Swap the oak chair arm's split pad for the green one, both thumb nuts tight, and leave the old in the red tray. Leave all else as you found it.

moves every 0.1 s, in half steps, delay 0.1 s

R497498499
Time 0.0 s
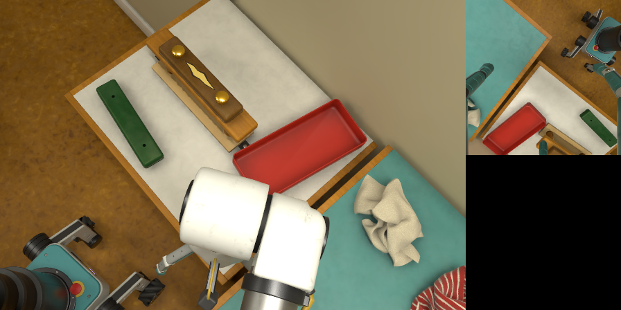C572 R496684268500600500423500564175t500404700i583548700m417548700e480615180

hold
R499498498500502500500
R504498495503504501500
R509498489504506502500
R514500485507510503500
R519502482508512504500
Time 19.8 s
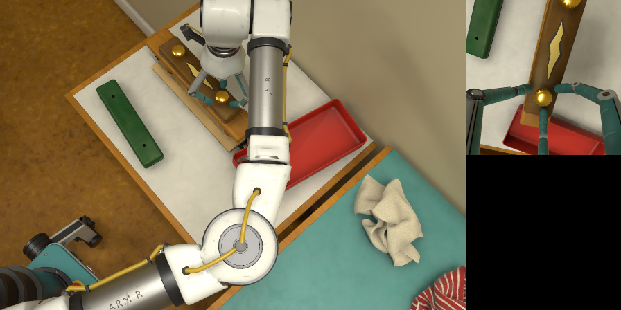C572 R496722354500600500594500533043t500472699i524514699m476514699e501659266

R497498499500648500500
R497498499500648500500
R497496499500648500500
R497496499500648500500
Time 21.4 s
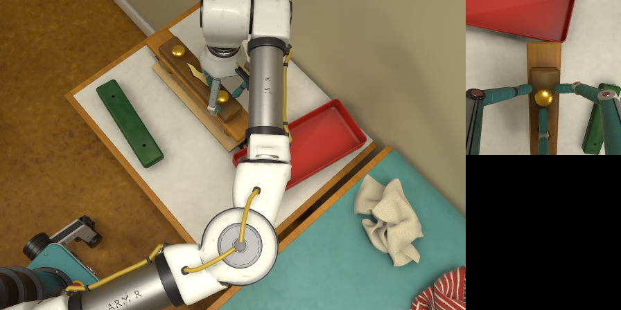C572 R497722354500600500400500491043t500472699i524514699m476514699e501658265

R497496499498650501500t500502500i499499500m503499500
R497498499498648501500t500508500i494496500m507496500e498494501
R497498499499640498500t500511500i491495500m509495500
R497498499499602498500t500502500i498499500m503498499
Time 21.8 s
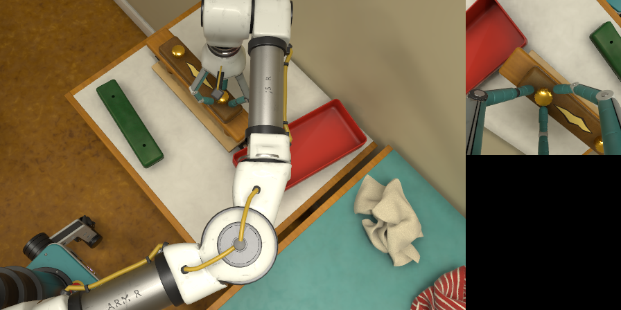C572 R497722354499600500427500568032t500478699i520511699m481511700e501657266

Rt500505498i492496498m509495497
Rt500510496i486492495m515491494
Rt500509498i489494497m512493497
hold
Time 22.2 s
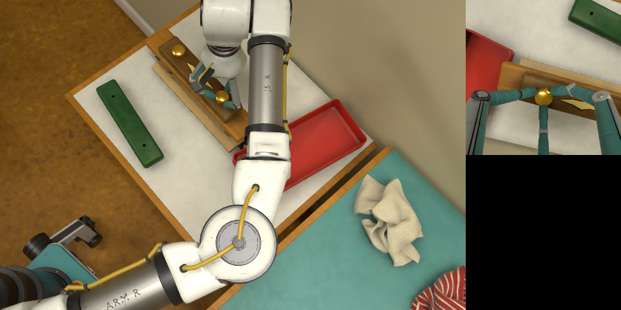C572 R497722354500600499454500589024t500481698i517509699m485509698e501656266

Ri489494497
R496496498500476500500i488494496m511493496
R496496498500430500500t500508498
R496496498500388500500i488493496m512493496
R497498499500364500500t500509497i489492496m514494495
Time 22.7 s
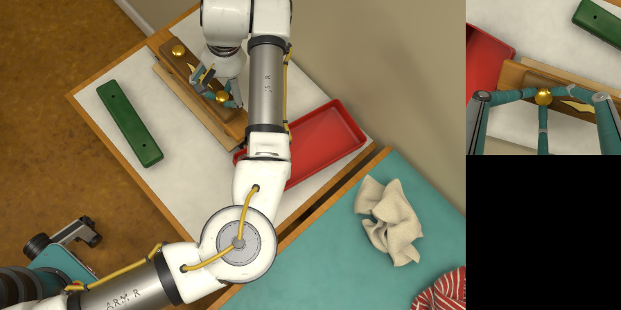C572 R497722354500600500443500582024t500482699i516510699m484508699e501656266

R497498499500356500500i489491496m515494495
R497496499500352500500
R497496499500352500500i488491495
R497496499500352500500m516494494
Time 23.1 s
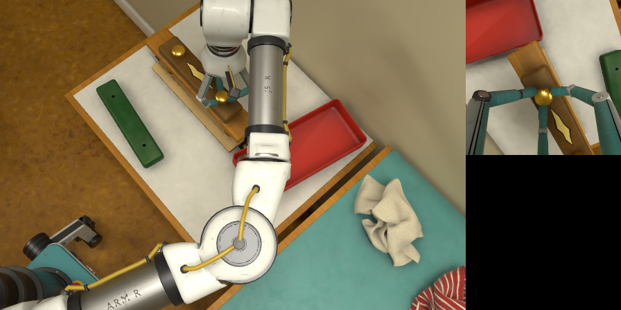C572 R497722354500600500402500517023t500482698i516510699m484508699e501657266

R497496499500352500500t500510497i487490495m517493494
R499496498500350500500t500511497i486489494m518492493
R499496498500350500500
R499496498502352499500m518493493
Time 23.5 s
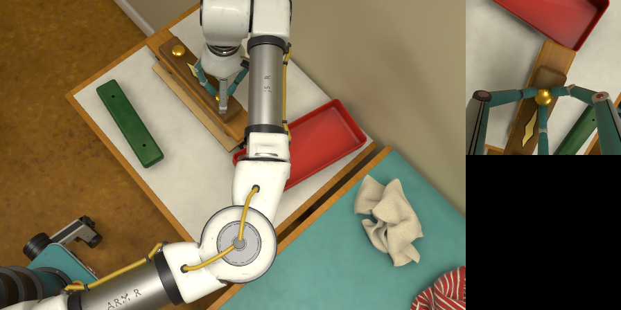C572 R496722354500600499422499438023t500482698i516510699m484508699e501658266

R499496498502352499500
R499496498500352500500
R499496498500352500500
R500498500500352500500
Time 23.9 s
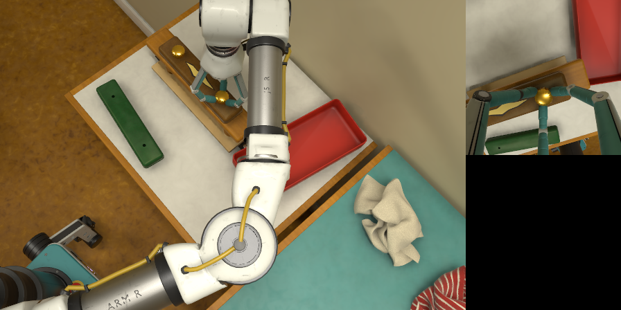C572 R496722354500600500495500400023t500482698i516510699m484508699e501658266

R500496500500352500500e500500500
R500496500500350500500
R500496500500350500500
R500496500501352502500
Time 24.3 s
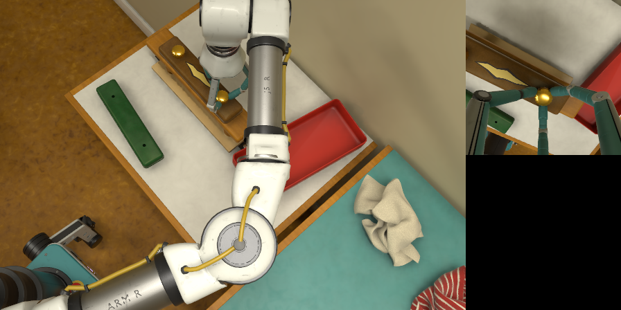C572 R496722354500600499571500430023t500482699i516509699m485508699e501658266

R498496501503352501500
R498496501503352501500m518494494
R498496501502352499500
R498496501500352500500
